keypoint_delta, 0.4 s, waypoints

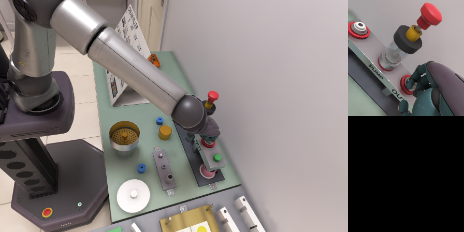R 183 533 373, 1 100 0, 84 -1 54, 12, tips 18 28 107, 18 66 108, 7 44 74, -10 40 66, -21 39 60. Base. Camera 1476, 15 75 64, 98 -19 0

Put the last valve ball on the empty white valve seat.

R405593488494500500504500499t500500500i500500500m500500500r500500499l500500500 B500500500
